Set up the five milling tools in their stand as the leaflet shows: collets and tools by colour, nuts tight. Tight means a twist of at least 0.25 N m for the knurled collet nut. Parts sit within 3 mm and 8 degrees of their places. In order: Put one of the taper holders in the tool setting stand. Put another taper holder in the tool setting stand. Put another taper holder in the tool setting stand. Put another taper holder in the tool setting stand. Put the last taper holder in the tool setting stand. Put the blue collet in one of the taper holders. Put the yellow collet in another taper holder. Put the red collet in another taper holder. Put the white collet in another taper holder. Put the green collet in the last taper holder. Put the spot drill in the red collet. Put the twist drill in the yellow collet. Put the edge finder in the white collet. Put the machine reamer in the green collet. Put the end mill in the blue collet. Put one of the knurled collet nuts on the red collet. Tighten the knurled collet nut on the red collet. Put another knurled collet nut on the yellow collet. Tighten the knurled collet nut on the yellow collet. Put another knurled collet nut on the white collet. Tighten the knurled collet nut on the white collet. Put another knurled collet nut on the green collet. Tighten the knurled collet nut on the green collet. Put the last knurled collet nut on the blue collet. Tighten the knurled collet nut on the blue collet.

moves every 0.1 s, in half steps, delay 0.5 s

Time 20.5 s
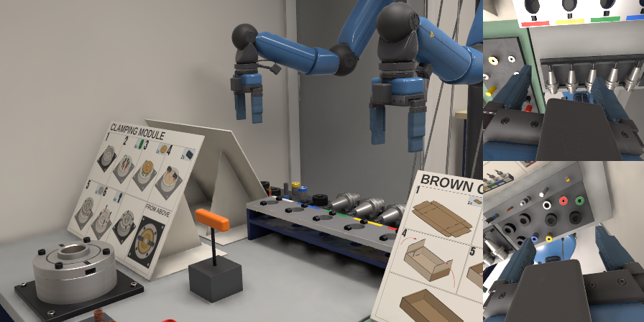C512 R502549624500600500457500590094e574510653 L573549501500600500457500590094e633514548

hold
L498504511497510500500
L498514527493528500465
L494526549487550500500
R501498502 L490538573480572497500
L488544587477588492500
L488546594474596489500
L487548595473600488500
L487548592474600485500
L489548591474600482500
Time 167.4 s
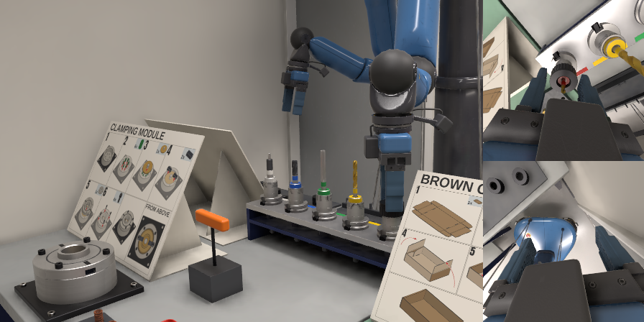C512 R536551670482598496476499597094e619524686 L563570473500600500490500600049e595519546

L500500500500384500500
L500498500500384500500
L500498500500386500500
L500500500500386500500
L500500500500386500500
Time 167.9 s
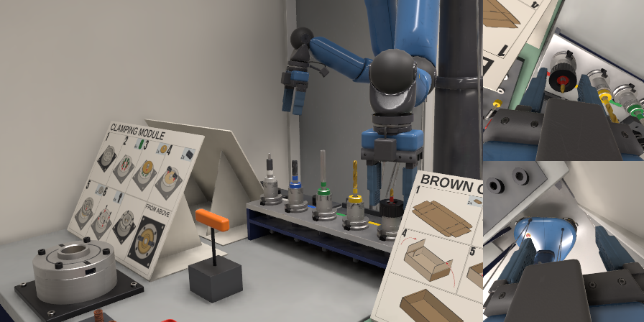C512 R536551670482598496476499597094e619524686 L563570473500600500407500536049e595519546

L500498500500386500500
L500498500498384501500
L500500500498392501460
L500500500500434500460
L500500500500478500460
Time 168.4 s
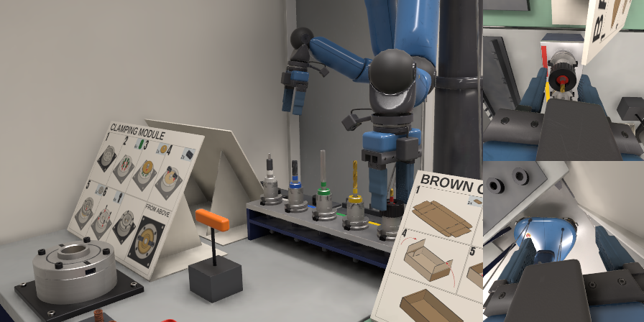C512 R536551670482598496476499597094e619524686 L563570473500600500427500432049e594519546

hold
hold
L500498500500502500460
L500498500500508500500
L500498500500546500500
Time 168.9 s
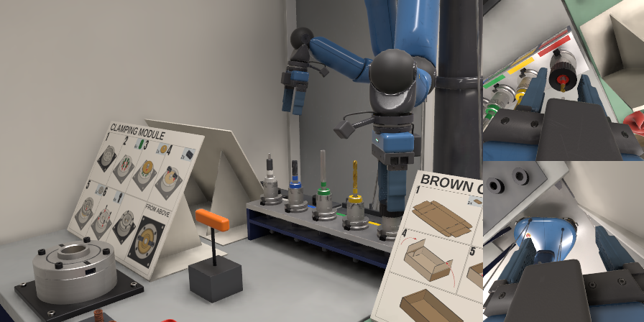C512 R536551670482598496476499597094e619524686 L563570473500600500503500400049e595519546

L500498500500588500500
L500498500500606500500
L502498499500608500500
L502498499500608500500
L500500497500608500500
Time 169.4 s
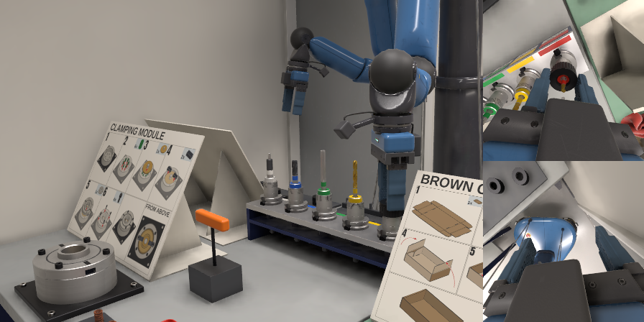C512 R536551670482598496476499597094e619524686 L563570473500600500487500401040e595520546

L499500498500608500500
L499500498500608500500
L499500498500608500500
L499500498500608500500
L499500498500608500500
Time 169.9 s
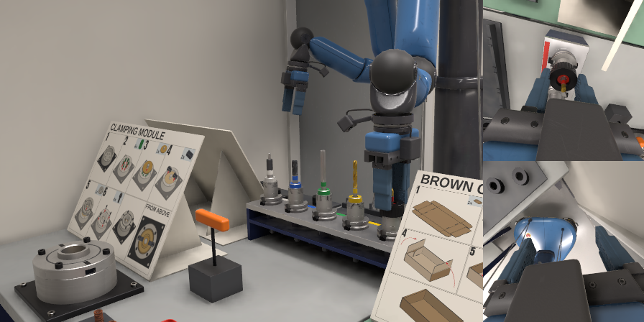C512 R536551671482598496476499597094e619524686 L563570473500600500413500451040e595519546

L499500498498610501500
L499500498498610501500
L499500498500608500500
L499500498500608500500
L497500500498608501500
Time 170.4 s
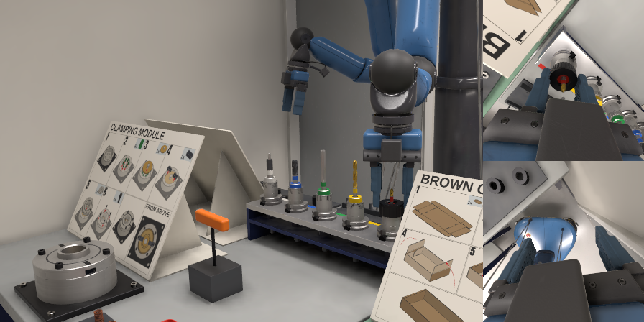C512 R536551670482598496476499597094e619524686 L563570473500600501414500550040e595519546

L497500500498608501500
L497500500500608500500
L497500500500610500500
L497500500498612501500
L498500501498612501500
